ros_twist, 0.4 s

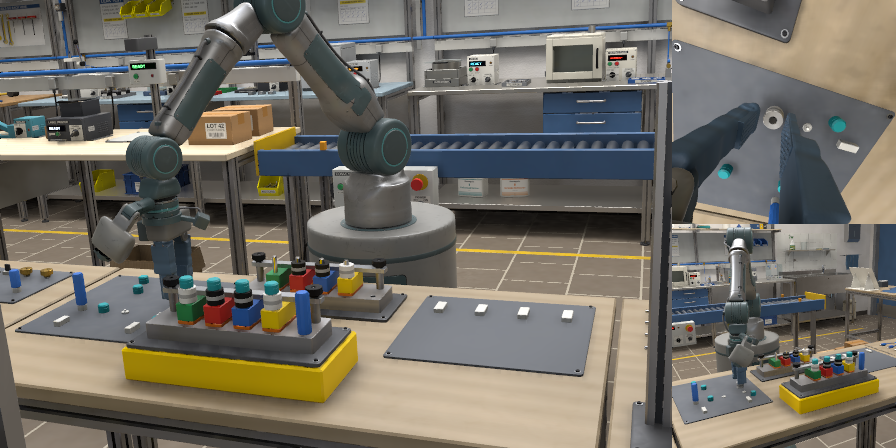R 481 -316 33, -1 0 -100, 99 -16 -1, 31. Base. Camera 1765 273 496, -95 -20 -25, -19 98 -6

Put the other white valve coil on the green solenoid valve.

twist: {linear: {x: -0.002, y: 0.001, z: -0.034}, angular: {x: 0.00, y: 0.00, z: 0.00}}
gripper: {position: 0.031}
cmd_vel: {linear: {x: 0.000, y: 0.000}, angular: {z: 0.000}}
